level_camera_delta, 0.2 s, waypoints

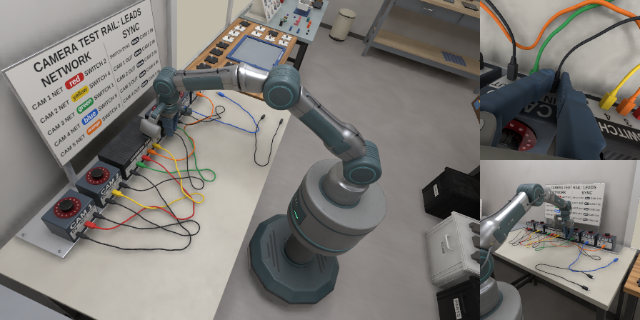R -148 797 806, 0 100 7, -33 7 -94, 11. Base. Camera 842, 13 74 66, 99 -17 0

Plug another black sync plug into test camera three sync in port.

R499500500500500500515
